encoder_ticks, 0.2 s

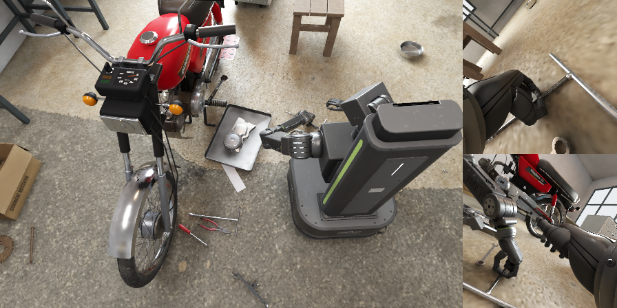R joints 49 48 -88 91 13 19 55, 493 -62 136, 16 64 -75, 49 61 62, 0, tips 54 81 67, 20 68 88, 4 71 94, -11 65 89, -27 57 77. L joints 37 24 -73 79 28 -40 27, 502 29 -3, 0 -1 -100, -80 60 0, 0, tips 15 -32 89, 16 -46 91, 5 -36 54, -8 -33 50, -18 -33 45. Torso joints 38. Base. Camera -515 434 1551, 47 5 -88, -3 -100 -7
2610,2589,1046,3081,2200,2264,2670,0,54,81,67,20,68,88,4,71,94,-11,65,89,-27,57,77,2472,2320,1219,2948,2368,1597,2352,0,15,-32,89,16,-46,91,5,-36,54,-8,-33,50,-18,-33,45,38,0,0,2048

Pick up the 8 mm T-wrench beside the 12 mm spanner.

2610,2589,1046,3081,2200,2264,2671,0,54,81,67,20,68,88,4,71,94,-11,65,89,-27,57,77,2473,2320,1219,2946,2374,1597,2350,0,20,-57,69,22,-23,69,5,-37,53,-8,-34,48,-18,-35,43,38,0,0,2048
